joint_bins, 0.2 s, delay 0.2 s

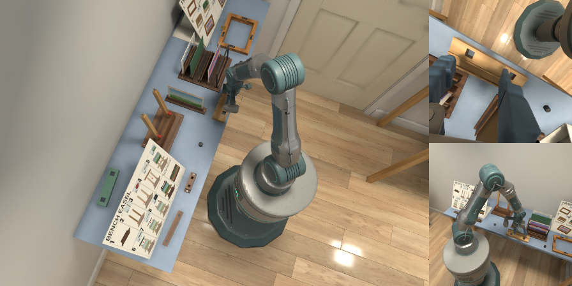R joints 67 26 127 0 27 -58, 191 -386 78, 0 0 -100, 16 99 0, 78. Torso joints 130. Base. Camera 428 329 1525, -10 -33 -94, -99 5 9

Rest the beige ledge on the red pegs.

127 128 126 130 129 155 221 128 128 128 128
